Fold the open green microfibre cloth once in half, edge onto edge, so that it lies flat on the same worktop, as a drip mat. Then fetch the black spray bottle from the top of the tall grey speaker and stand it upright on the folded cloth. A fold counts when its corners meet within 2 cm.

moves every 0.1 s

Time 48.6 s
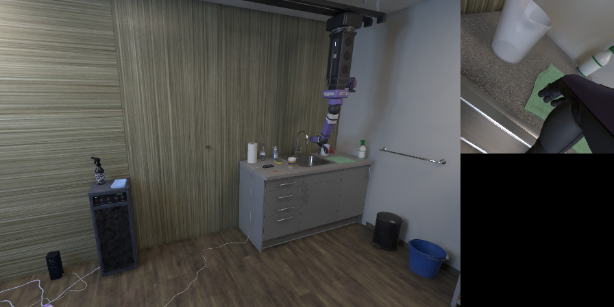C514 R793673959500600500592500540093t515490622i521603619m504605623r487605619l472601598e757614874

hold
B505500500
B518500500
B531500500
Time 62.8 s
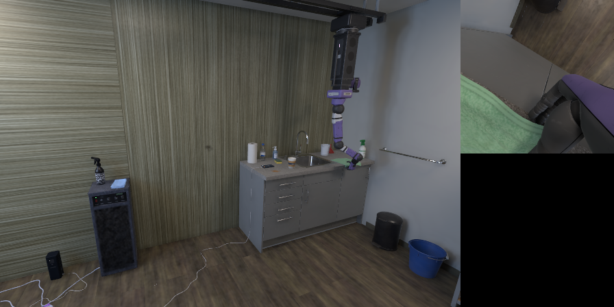C514 R846696890483529594515595474048t512492622i521555621m504555623r487556619l473557607e785621841

Rl500501500
hold
Rm501500500
Rl500499500
R500496500m502500500
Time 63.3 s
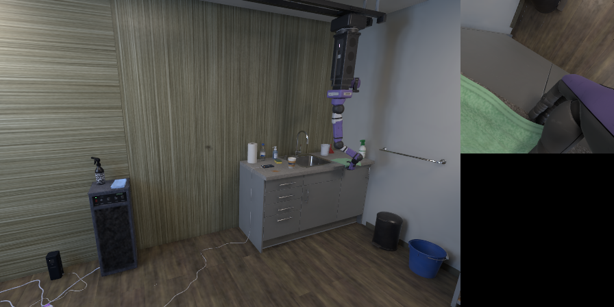C514 R846696890483529594515595474048t512492622i521555621m504555623r487556619l472557607e785621841

R501493499l500499500
R501491498m500499500l500501500
R501490497m499500500
R502490497
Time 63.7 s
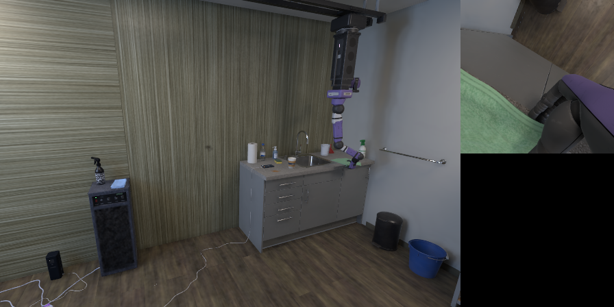C514 R846692889483529594515595474048t512492622i521555621m505555623r487556619l472557607e785621841

R502491497
R501494498l500499500
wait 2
Rl500501500
Rt501507500i500497499m500494496r501493496l503495498
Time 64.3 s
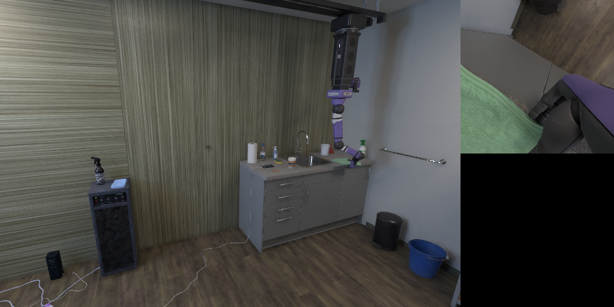C514 R846690889483529594515595474048t512492622i521555621m504555623r487556619l472557607e785621841

Rt501511501m500492495l503494498
Rt502521504i500497499r501494497
Rt503532502i500496498m500495496
Rt504532500
